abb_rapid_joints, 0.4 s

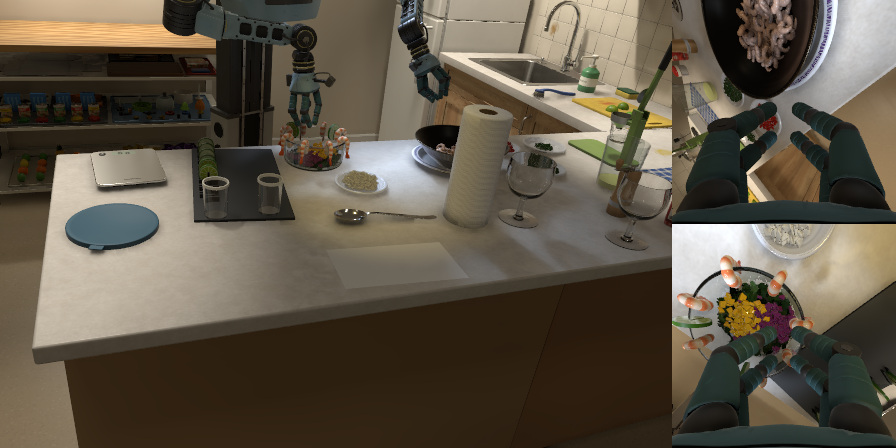R joints 59 56 -79 116 63 -78 132, 429 -191 1050, 12 4 -99, 32 -95 0, 14, tips 18 -15 131, 19 15 131, -19 15 131, -19 -15 131. L joints 70 70 -95 118 35 -59 76, 512 308 1074, 57 12 -81, -80 -13 -58, 15, tips 19 16 131, 19 -15 131, -19 -16 131, -19 15 131. Torso joints 913. Base. Camera 1552 -1268 1570, -59 65 -47, 70 70 9
T_ROB_R: MoveAbsJ [58.6,56.0,-79.4,116.0,62.5,-77.8,131.9], vmax, fine, tool0;
T_ROB_R: g_MoveTo 14.1;
T_ROB_R: Set_thumb [18.4,-14.9,131.4];
T_ROB_R: Set_index [18.6,15.5,131.0];
T_ROB_R: Set_middle [-18.6,14.7,131.0];
T_ROB_R: Set_ring [-18.6,-15.4,131.4];
T_ROB_L: MoveAbsJ [69.6,70.4,-95.4,117.8,34.6,-59.4,76.5], vmax, fine, tool0;
T_ROB_L: g_MoveTo 14.7;
T_ROB_L: Set_thumb [18.5,15.7,131.1];
T_ROB_L: Set_index [18.6,-15.1,131.3];
T_ROB_L: Set_middle [-18.6,-15.7,131.0];
T_ROB_L: Set_ring [-18.6,15.3,130.8];
Set_torso [913.3];
Set_base [0.0,0.0,0.0];

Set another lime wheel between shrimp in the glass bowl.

T_ROB_R: MoveAbsJ [60.2,62.7,-76.5,98.3,74.5,-74.1,90.7], vmax, fine, tool0;
T_ROB_R: g_MoveTo 14.4;
T_ROB_R: Set_index [18.6,15.7,131.0];
T_ROB_R: Set_middle [-18.6,14.6,130.9];
T_ROB_R: Set_ring [-18.6,-15.5,131.4];
T_ROB_L: Set_thumb [18.5,16.0,131.2];
T_ROB_L: Set_index [18.6,-15.5,131.0];
T_ROB_L: Set_middle [-18.6,-15.8,130.9];
T_ROB_L: Set_ring [-18.6,15.7,130.7];
Set_base [-0.1,0.0,0.0];
